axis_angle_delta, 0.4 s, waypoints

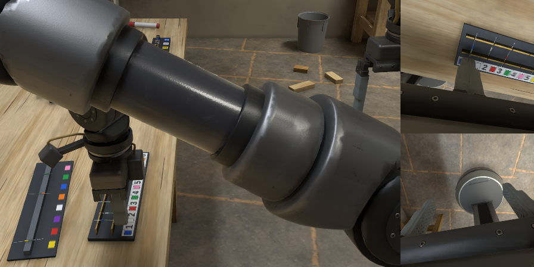R 455 45 1004, 0 0 -100, 0 -100 0, 110. L 339 528 897, -1 -4 -100, 100 -8 -1, 0. Camera -256 476 1397, 85 -11 -51, -12 -99 0

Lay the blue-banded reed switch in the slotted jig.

right position: 0.0 0.0 0.0
left position: 0.0 0.0 -0.6
